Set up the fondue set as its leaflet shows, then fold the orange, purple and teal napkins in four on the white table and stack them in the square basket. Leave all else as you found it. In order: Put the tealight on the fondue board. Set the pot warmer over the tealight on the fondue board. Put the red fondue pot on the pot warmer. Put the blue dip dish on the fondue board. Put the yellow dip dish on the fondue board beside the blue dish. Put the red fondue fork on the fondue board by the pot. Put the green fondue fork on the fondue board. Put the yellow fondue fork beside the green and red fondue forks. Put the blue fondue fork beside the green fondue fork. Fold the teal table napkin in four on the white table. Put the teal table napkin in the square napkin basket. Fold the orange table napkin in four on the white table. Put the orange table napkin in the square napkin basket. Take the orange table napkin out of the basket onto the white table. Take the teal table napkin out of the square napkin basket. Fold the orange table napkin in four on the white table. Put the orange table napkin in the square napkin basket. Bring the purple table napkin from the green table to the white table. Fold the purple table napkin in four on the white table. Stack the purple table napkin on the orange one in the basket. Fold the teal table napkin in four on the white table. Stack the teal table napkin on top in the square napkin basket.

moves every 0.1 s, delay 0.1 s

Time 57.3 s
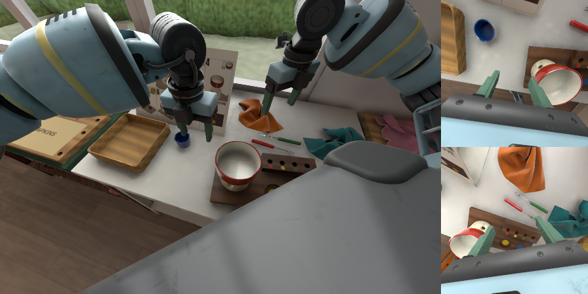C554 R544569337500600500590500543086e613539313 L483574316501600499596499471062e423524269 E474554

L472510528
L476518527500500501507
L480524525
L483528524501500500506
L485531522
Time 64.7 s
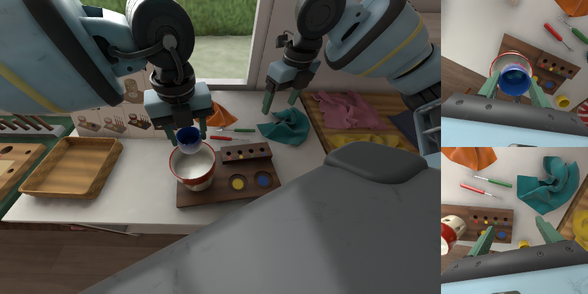C554 R544569337500600500590500543086e609539317 L482566306500600500596500529059e415518263 E474554

B488499422
B489499424
B490499428
B490499434
B491500441
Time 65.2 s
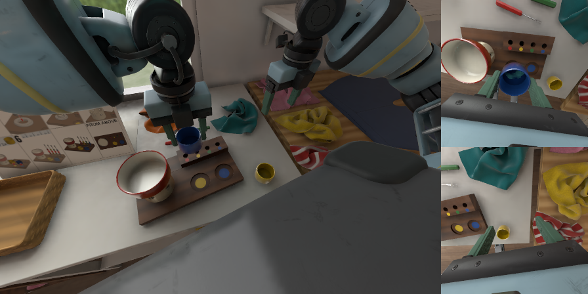C554 R544569337500600500590500543086e610539316 L482566306500600500596500529059e415518263 E474554

B493500451
B494499460
B496499472
B498500484
hold
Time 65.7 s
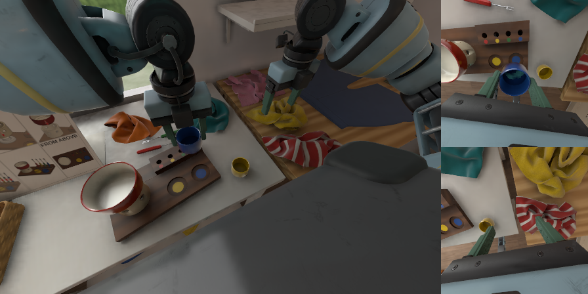C554 R543569337499600500590500543086e612539314 L482566306500600500596500529059e416518265 E474554

hold
hold
hold
hold
hold
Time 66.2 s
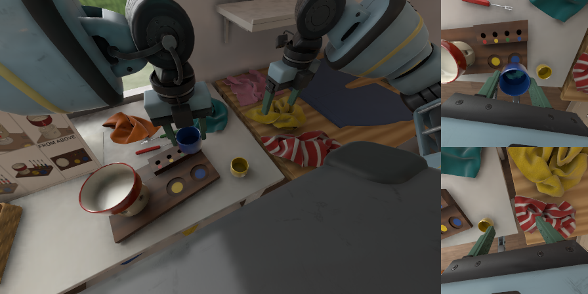C554 R544569337500600500590500543086e613539313 L482566306500600500596500529059e417518265 E474554

hold
L501510499
L503520497
L504530496
L504536496
L503540497
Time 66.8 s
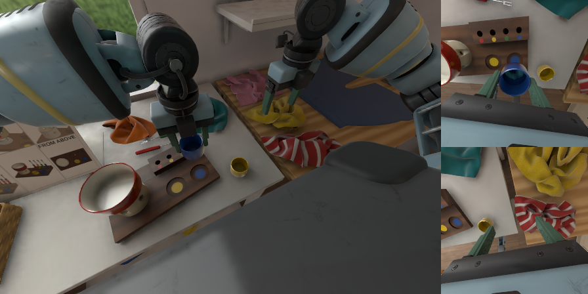C554 R544569337500600500590500543086e613539313 L483573305500600500596500529059e417522266 E474554

L502539498
L501539499
L500537499
L500529500
L500519500
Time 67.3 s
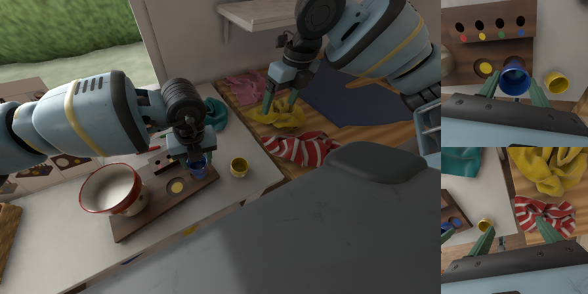C554 R544569337500600500590500543086e613539313 L483595304500600500596500529059e417533267 E474554

L500509500
hold
L500500500
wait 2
L499503501
L499506501
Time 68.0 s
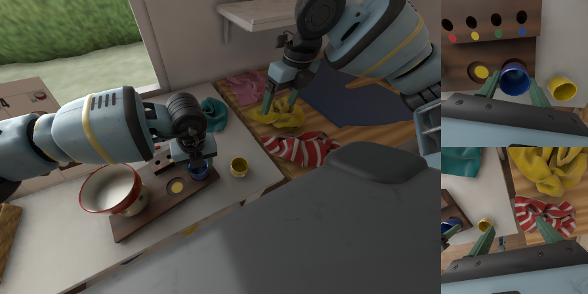C554 R544569337500600500590500543086e613539313 L484600304500600500596500529059e417536267 E474554

L499508501
L500508500
L500508500
L500507500
L500504500
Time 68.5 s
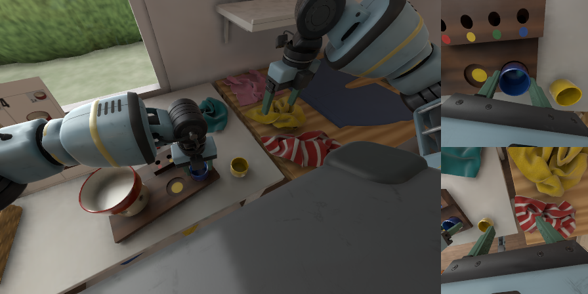C554 R544569337500600500590500543086e613539313 L483604304500600500596500529059e417539267 E474554

hold
L500501500
hold
L500501500500500500510
hold
hold
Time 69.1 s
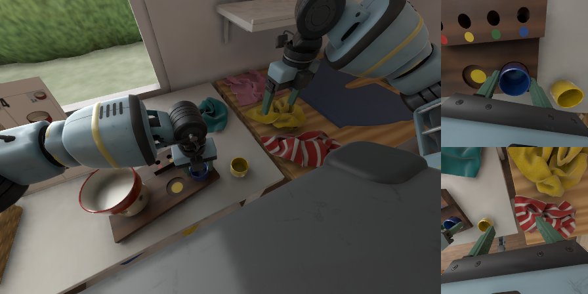C554 R544569337500600500590500543086e613539313 L483605304500600500596500529068e417539267 E474554

hold
L500500500500500500505
hold
hold
hold
R500500500500498500500 L500489500
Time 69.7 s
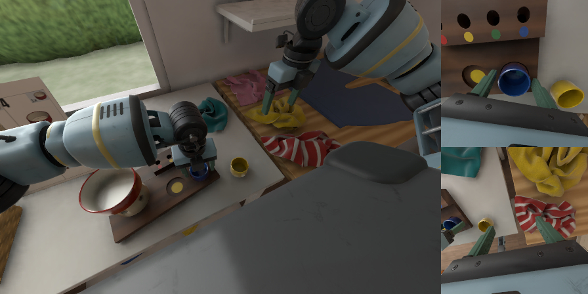C554 R544569337500600500590500543086e613539313 L483605304500600500596500529074e417539267 E474554

R500500499500496500500 L500477500e499484500
R500501498500493500500 L500466500
R499502496500491500500 L499460500
R498502495500490500500 L498459501500503500500
R496503493500488500500 L495463501500507500495
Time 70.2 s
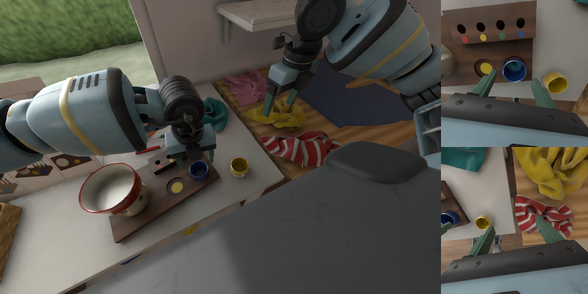C554 R543569336500600500585500553086e613539313 L483590304500600500596500529074e416531267 E474554

R494505491500486500500 L485467501499511500500
R493506488500486500500 L474472501499514500497
R491507486500487500500 L466477502500515500500
R490508485500488499500 L462480503500515500496
R490509485500487499500 L460483504500514500500
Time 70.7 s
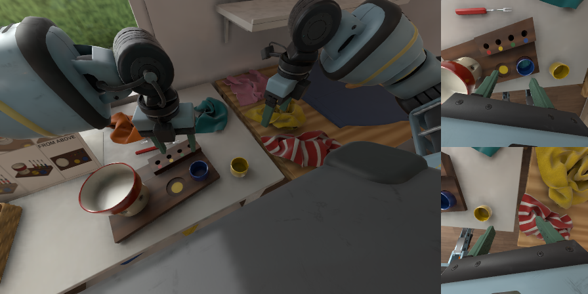C554 R540572330500600500569500572086e612540314 L471574305500600500600500506061e409524263 E474554

R489509485499487500500 L460487504500514500496
R488510485499487500500 L461490504500515500500
R487511485500487500500 L462493505500516500496e482497485
R487513486500488500500 L463495505500516501500
R487515486500488500500 L464496506500516501496
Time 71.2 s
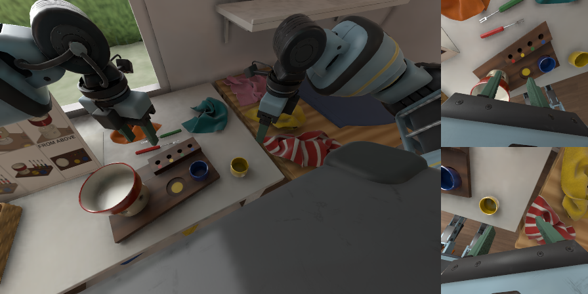C554 R533577321500600500550500587086e608543316 L450568307500600500598500478054e397522254 E474554

R486516486500488500500 L465497506500516500500
R485516487500488500500 L466498507500516500496
R485516488500489500500e488506506 L468498507500515500500e491509493
R486516489500489500500 L475498505500512500500e494519497
R490511492500492500500 L488500502e498517501
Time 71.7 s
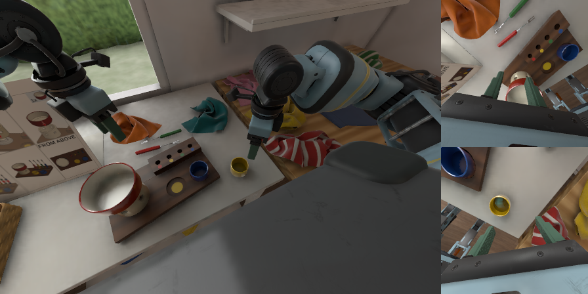C554 R526586314500600500530500595086e601547320 L432566311501600500587500451046e390524248 E474554

R495505496
hold
hold
R500500500
R499502499500499500500 L499500501500496500500
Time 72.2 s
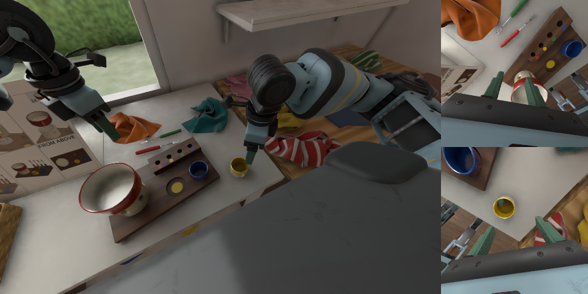C554 R524588313500600500525500597086e599548321 L430566311500600500586500449046e389529248 E474554

R497504498500498500500 L498499502500492500500
R495506497499497500500 L497499502500489501500
R494507496499496501500 L496500502500487501500
R494508496500496501500 L495500502500486500500
R494508495500496500500 L495499502500485500500
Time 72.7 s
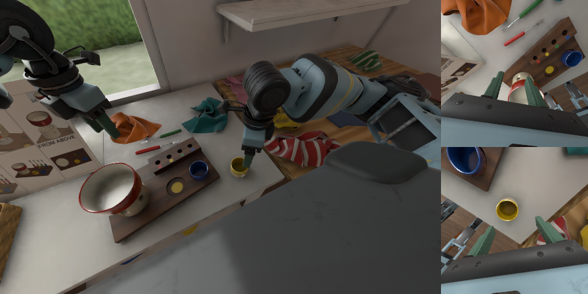C554 R522591311500600499520501598086e597550321 L429566312499600500594501465046e390528248 E474554

R494508495500496500500 L496499502500485500500
R494507496500496500500 L496500502500486500500
R495505497500496500500 L497500502500490500500
R497504498 L498500501500493500500
L499500501
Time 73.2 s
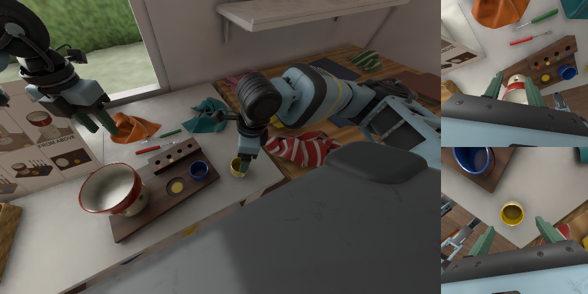C554 R519594309500600500513501599086e594552322 L427566313500600500599500487046e389528248 E474554

hold
L500500500
hold
R499500500
R498504499
R497510499500500500496
R496516499
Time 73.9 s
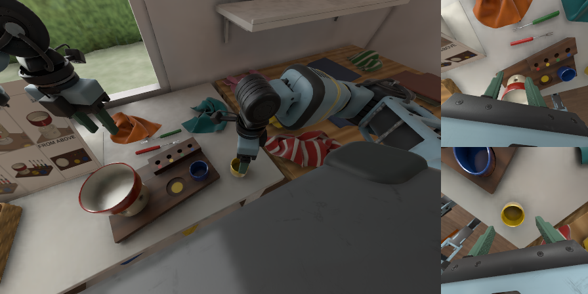C554 R518595309500600500513500599086e593553322 L426566313500600500599500489046e389528248 E474554

R496519499500500500496
R498520499
R499519499
R500516500
R500510500
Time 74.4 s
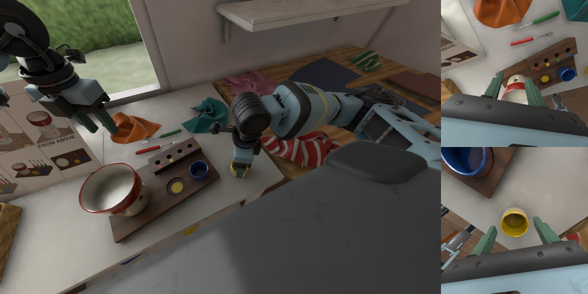C554 R517605308500600499513501599078e593558321 L426566313500600500599500489046e390528248 E474554

R500505500
hold
hold
R500500500500500500495
hold
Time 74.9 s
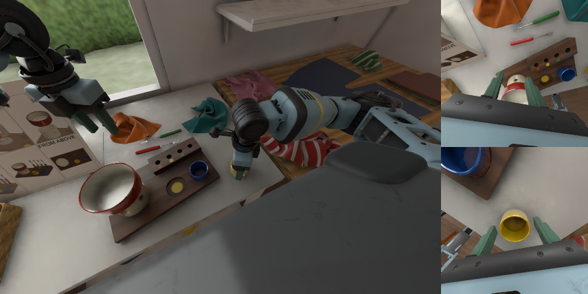C554 R517608308500600499513501599078e593559321 L426566313500600500599500489046e390528248 E474554

R500500500500500500495
R500500500500500500495
R500500500500500500495
R500500500500500500495
R500500500500500500495
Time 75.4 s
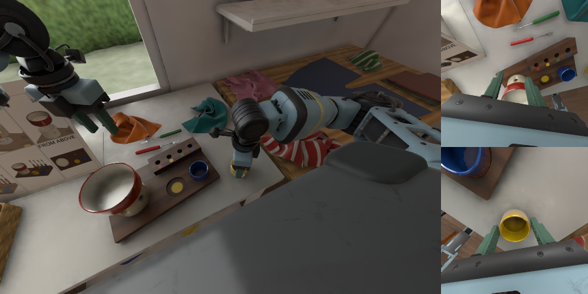C554 R516608308500600499513501599063e593559321 L426566313500600500599500489046e390528248 E474554

R500500500500500500495
R500500500500500500495
hold
R501500500500500500495
hold
R500500500500500500504
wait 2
R500490500
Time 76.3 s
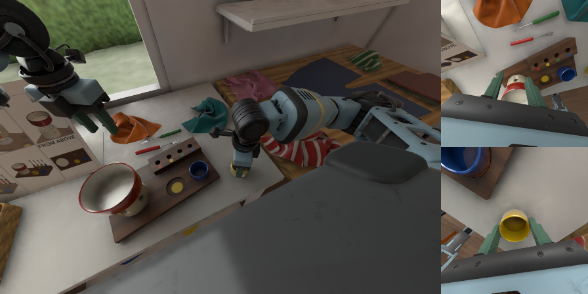C554 R517608308500600499513501599059e593559321 L426566313500600500599500489046e389528248 E474554

R500479500
R500469500
R498464499500499500500e493482507
R487468496500496500500e481484510
R476476492500493500500e469484512
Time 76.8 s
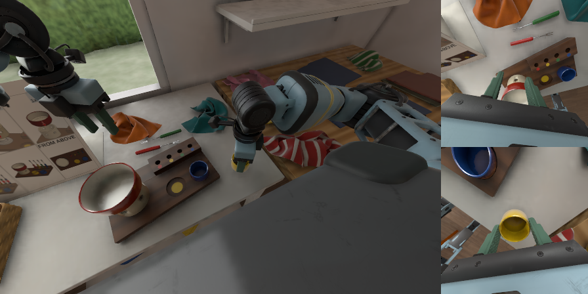C554 R516596308499600500512500599059e592554322 L426566313500600500599500489046e389528248 E474554

R468484489500493500500e461483512
R465490488500494500500e459486510
R463494487500494500500e457485508
R463496488500494500500e460486506
R463498488500494500500e461492503
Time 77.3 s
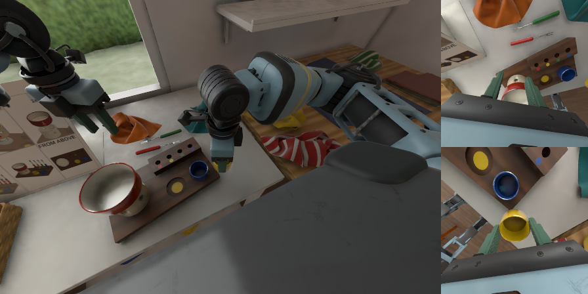C554 R500588302500600500500500600059e572546328 L426566313500600500599500489046e390528248 E474554

R463500488500494501500e460498499
R462502488500495501500
R463503489500495500500
R463505489500495500500
R465508489500495501500
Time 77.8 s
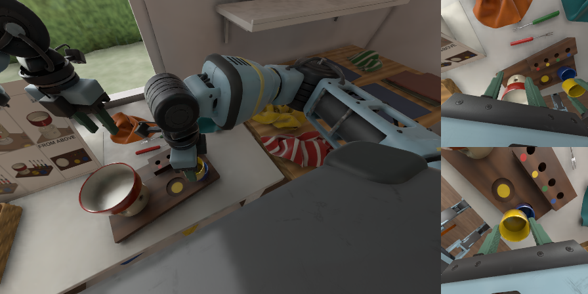C554 R480588296500600499490501599059e550544328 L426566313500600500599500489046e389528248 E474554

R471517490500495501500
R480524493500496500500
R489524496500498500500
R495517499
R499509500
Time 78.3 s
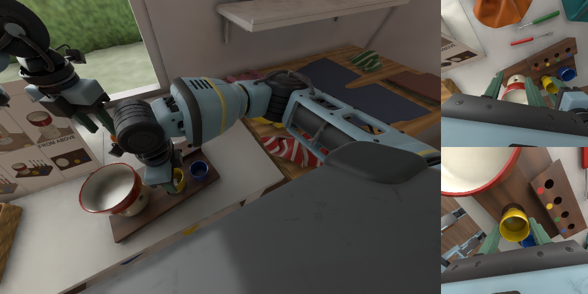C554 R467597292500600499483501598059e537549324 L426566313500600500599500489046e390528248 E474554

hold
hold
hold
R500503499
R500506498
R500508498
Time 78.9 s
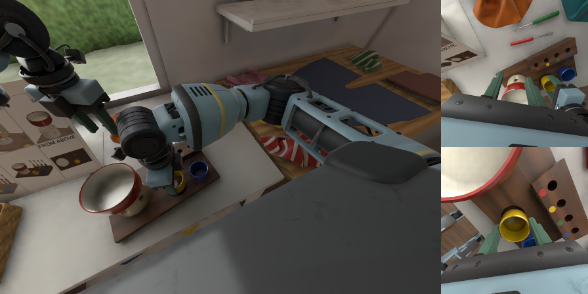C554 R466600291500600499483501598059e537551323 L426566313500600500599500489046e389528248 E474554

R500508499
R500508500
R500508500e500500500
hold
R500501500
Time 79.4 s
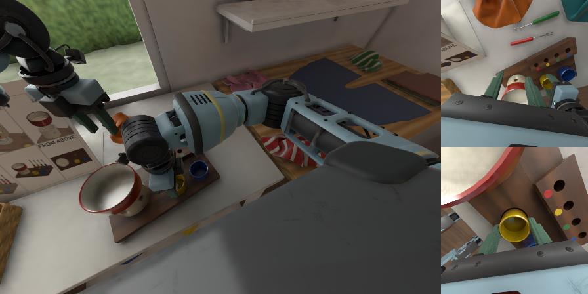C554 R466605291500600499483501598059e537553323 L426566313500600500599500489046e389528248 E474554

hold
hold
R500501500500500500510
R500501500500500500509
hold
hold
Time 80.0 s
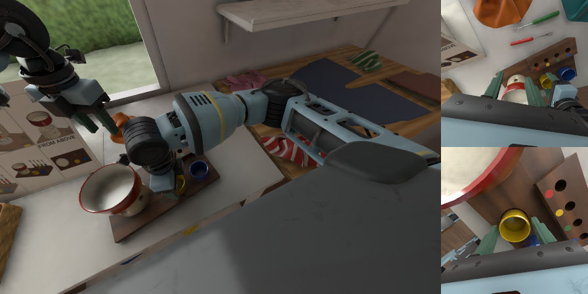C554 R466605291500600499483501598068e537552323 L426566313500600500599500489046e389528248 E474554

R500500500500500500505
hold
hold
hold
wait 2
R500488500
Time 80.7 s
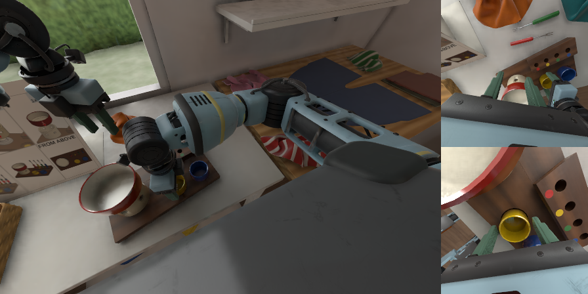C554 R466605291500600499483501598073e537552323 L426566313500600500599500489046e389528248 E474554

R500475500
R500465500
R500460500500501500500
R501466500499506501500
R502475502499511501496
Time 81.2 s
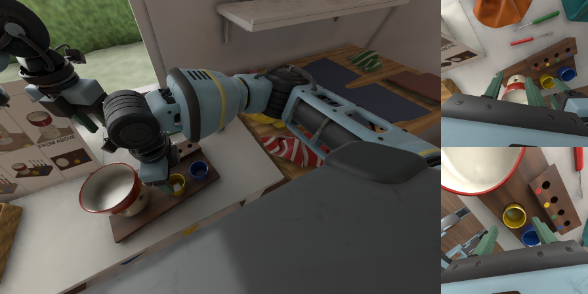C554 R466590291499600499484501599073e536546324 L426566313500600500599500489046e389528248 E474554

R504482507498515502500
R506485511498518502500
R509489514498518502500
R510490516498518502496
R511491518497518502500e522495506
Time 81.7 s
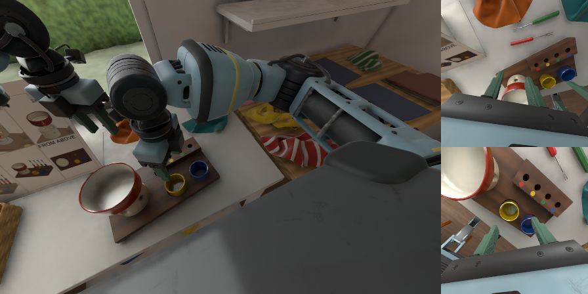C554 R470581296495600497514504599065e541542326 L426566313500600500599500489046e389528248 E474554

R512491520497518502500
R512493521498518502500
R512494520498518502497
R510495519498517502500
R508496518498518502500
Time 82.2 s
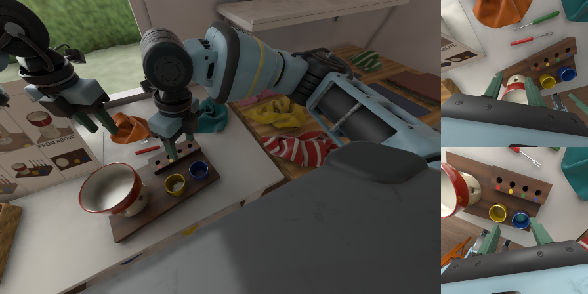C554 R476577307490599494546510588062e553541328 L426566313500600500599500489046e389528248 E474554

R506498515498518502500
R504499513497518502496
R502499510496517502500
R500500509494517502500
R499501509493517501500
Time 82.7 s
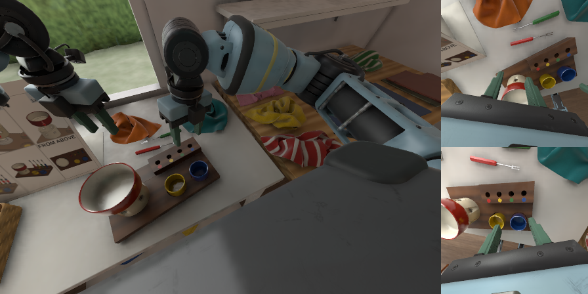C554 R478576314484598492571517568058e560542329 L426566313500600500599500489046e389528248 E474554

R498501509494517501500
R497500508494517502500
R497501509494516502496
R497501510493516501500
R496501510493517501500
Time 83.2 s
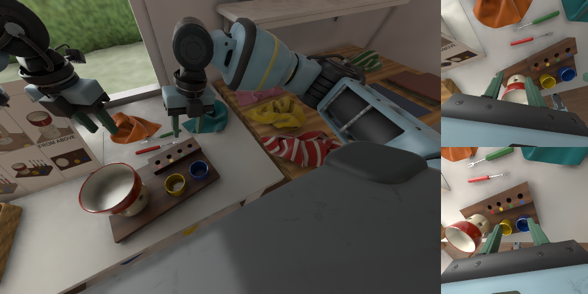C554 R477576318479597487587525543054e563544329 L426566313500600500599500489046e389528248 E474554

R495501510494517502500e504501500
R495502510494517502497e504501500
R495502510494517502500
R494502510493516501500
R493502510493516501500
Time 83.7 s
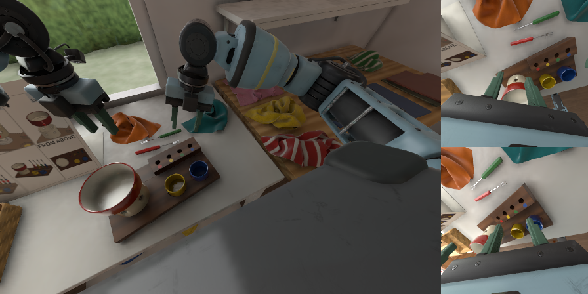C554 R474577324471594482595531507051e564546329 L426566313500600500599500489046e389528248 E474554

R492502510494517502497
R492503510494517502500
R492503510494517501500
R491503510494517501500
R491503510494517502500
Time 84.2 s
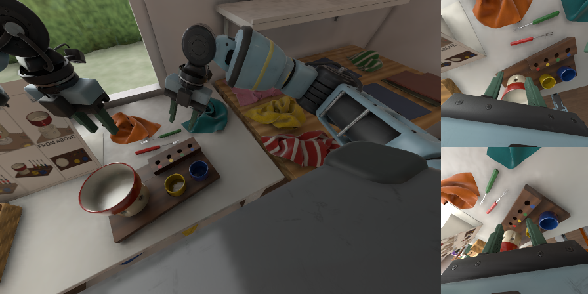C554 R470578329464591481592531476048e564548328 L426566313500600500599500489046e389528248 E474554

R490503509493517502500
R490503509493517502496
R489505508493516502500e497501500
R488506507492515501500e495503499
R485508505490515501500e491507498
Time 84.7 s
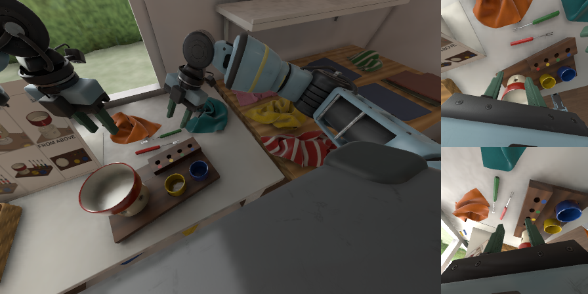C554 R464581334455587482577528443044e563551328 L426566313500600500599500489046e389528248 E474554

R481512502490515502496e489509498
R478517499490515502500
R476519497490514502500
R474521496489514501500
R471523494489515501496
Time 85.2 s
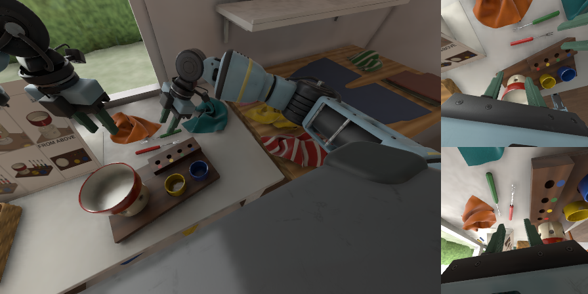C554 R453588335447582479557516420040e556556326 L426566313500600500599500489046e389528248 E474554

R470524493490515502500
R471523494491514502500
R477518495492511501500
R485512497495507501500
R493506499498503501500
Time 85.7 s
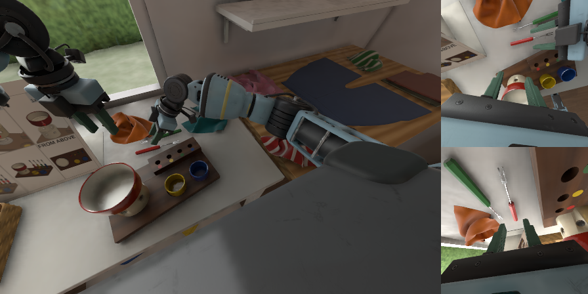C554 R439600331441577478536501407036e546564322 L426566313500600500599500489046e390528248 E474554

hold
hold
R500504500500501500500
R498509500500501500497
R498514500500502500500
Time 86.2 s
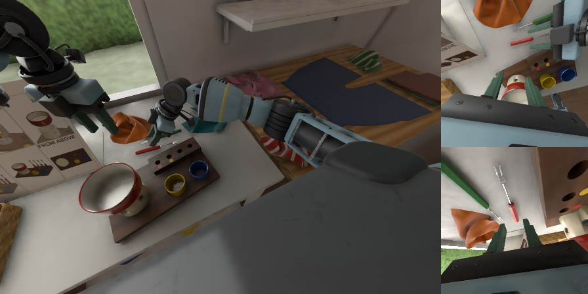C554 R438602331440577478534500406036e545565321 L426566313500600500599500489046e390528248 E474554

R498516501
R499518501500501500500
R499517500500501500497
R500513500
R500508500e500500500
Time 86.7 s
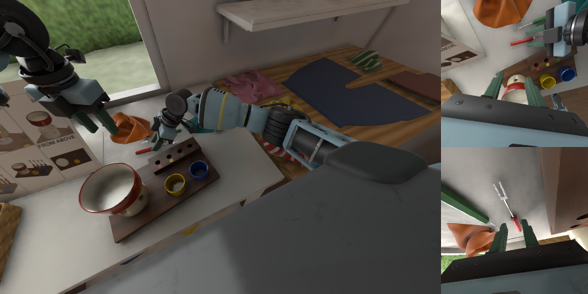C554 R437610331439577479532500405030e544570319 L426566313500600500599500489046e390528248 E474554

R500504500
hold
hold
R497501499500500500494
R495502498
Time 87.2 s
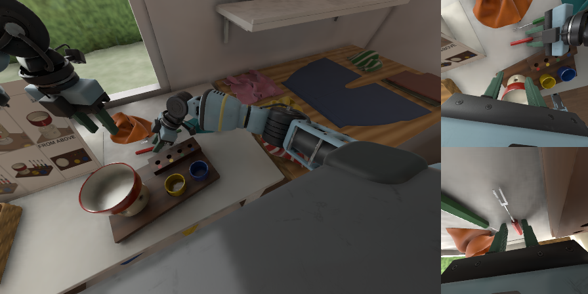C554 R437612331439577480532500405030e544570319 L426566313500600500599500489046e389528248 E474554

hold
hold
R498502499
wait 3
R498502499500500500493
hold
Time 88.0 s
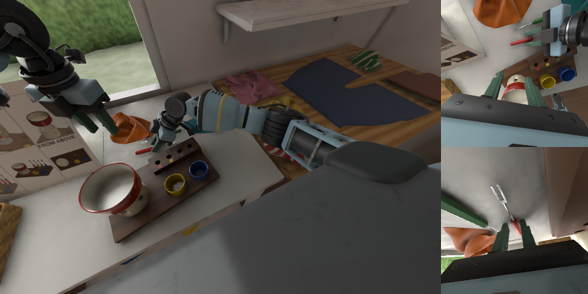C554 R436612331439577480532500405024e543570319 L426566313500600500599500489046e389528248 E474554

hold
R499502501500500500493
hold
R500502501500501500495
hold
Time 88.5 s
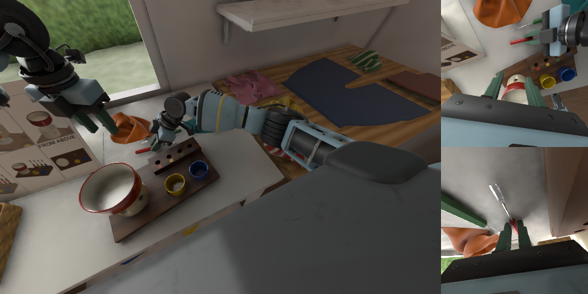C554 R435612331439577479532500405014e542570319 L426566313500600500599500489046e389528248 E474554

R500502501501500500495
hold
R500502501500500500500
hold
hold
